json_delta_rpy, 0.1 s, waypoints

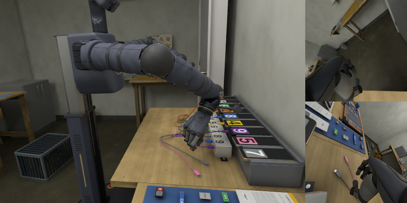R 468 -290 54, -16 10 -98, -54 -84 0, 7, tips 17 31 106, 18 63 108, 7 43 74, -10 40 66, -22 39 59. L 387 414 149, -18 -6 -98, 35 -94 0, 6, tips 18 -32 106, 18 -62 108, 6 -44 74, -10 -40 66, -22 -39 60. Base. Camera 388 -951 432, -11 96 -28, 99 10 -5

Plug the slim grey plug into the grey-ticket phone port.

{"right": {"position": {"x": -0.6, "y": -0.9, "z": -7.3}, "rotation": {"roll": -0.2, "pitch": 0.1, "yaw": -0.9}, "grip": 0.08, "thumb": {"thumb_x": 0.1, "thumb_y": 0.4, "thumb_z": 0.3}, "index": {"index_x": -0.1, "index_y": 0.0, "index_z": 0.0}, "middle": {"middle_x": 0.0, "middle_y": 0.2, "middle_z": 0.0}, "ring": {"ring_x": 0.0, "ring_y": 0.0, "ring_z": 0.1}, "little": {"little_x": 0.2, "little_y": 0.3, "little_z": -1.6}}, "left": {"position": {"x": 0.7, "y": 0.2, "z": -0.3}, "thumb": {"thumb_x": -0.1, "thumb_y": 0.8, "thumb_z": -0.1}, "index": {"index_x": -0.4, "index_y": -0.8, "index_z": 0.1}, "middle": {"middle_x": 0.0, "middle_y": 0.2, "middle_z": 0.5}, "ring": {"ring_x": -0.1, "ring_y": 0.0, "ring_z": 0.1}, "little": {"little_x": 0.2, "little_y": 0.0, "little_z": 0.0}}}
